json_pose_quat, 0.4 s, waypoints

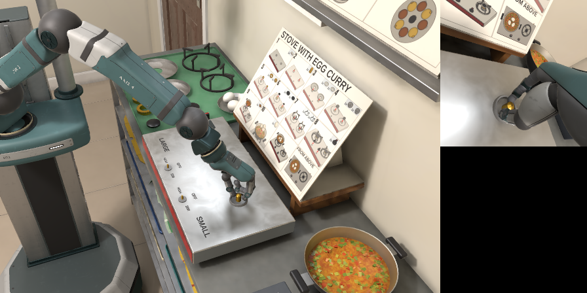R 506 518 84, 0 0 -100, 67 74 0, 6, tips 17 33 123, 16 63 125, 7 45 70. Base. Camera 1222 181 887, -72 29 -63, 37 93 0
{"arm": {"position": [0.506, 0.518, 0.084], "rotation": [0.000, -0.360, -0.933, -0.002], "gripper": 0.006, "thumb": [0.017, 0.033, 0.123], "index": [0.016, 0.063, 0.125], "middle": [0.007, 0.045, 0.070]}, "base": [0.000, 0.000, 0.000]}

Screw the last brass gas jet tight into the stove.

{"arm": {"position": [0.506, 0.518, 0.083], "gripper": 0.011, "thumb": [0.015, 0.027, 0.125], "index": [0.016, 0.064, 0.125], "middle": [0.007, 0.044, 0.074]}, "base": [0.000, 0.000, 0.001]}
